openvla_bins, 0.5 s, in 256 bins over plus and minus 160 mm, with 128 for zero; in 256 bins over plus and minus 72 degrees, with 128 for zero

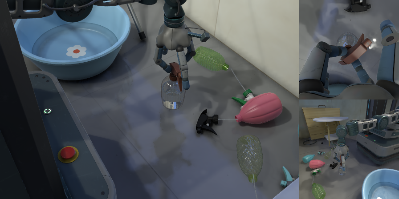R 80 -104 1216, 5 75 66, -95 24 -20, 19, tips 0 -19 155, 98 0 156, 0 19 156, -97 0 156. Camera 966, 0 -70 -72

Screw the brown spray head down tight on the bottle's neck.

126 106 104 128 128 128 126 128 105 129 146 128 117 128 151 129 109 128 116
